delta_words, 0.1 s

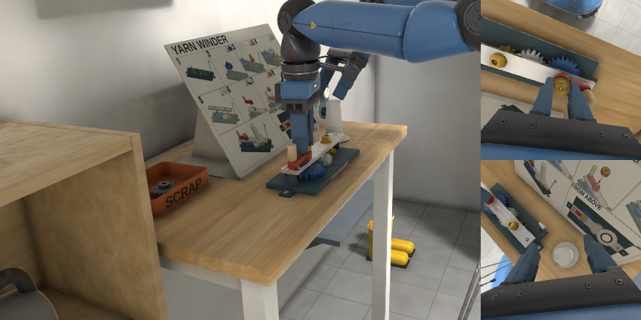R 187 235 1098, -52 83 -21, -38 -1 93, 74. L 96 281 864, -1 100 1, -38 0 -93, 27. Base. Camera 357, -3 33 94, 100 8 0

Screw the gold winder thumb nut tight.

R near 1 L right 1 near 1 cw 25 close 27 B500500500
